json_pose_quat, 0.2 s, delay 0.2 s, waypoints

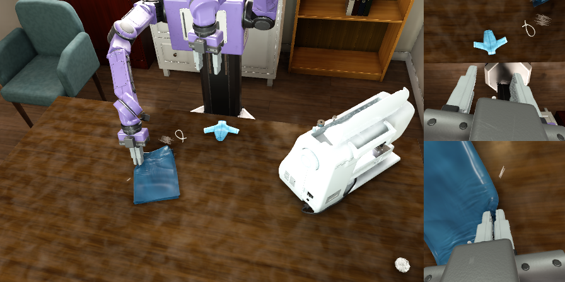R 722 -108 26, 31 7 -95, 9 -99 -4, 7. L 536 130 325, 0 0 -100, -20 -98 0, 52. Camera 1359 384 923, -64 -21 -74, -24 97 -7
{"right": {"position": [0.722, -0.108, 0.026], "rotation": [0.029, -0.986, -0.041, -0.158], "gripper": 0.007}, "left": {"position": [0.536, 0.130, 0.325], "rotation": [0.001, 0.995, -0.100, -0.001], "gripper": 0.052}}

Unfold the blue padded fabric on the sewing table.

{"right": {"position": [0.687, -0.156, 0.024], "rotation": [-0.002, -0.980, -0.190, -0.059]}, "left": {"position": [0.532, 0.149, 0.277], "rotation": [0.000, 0.994, -0.114, -0.001]}}
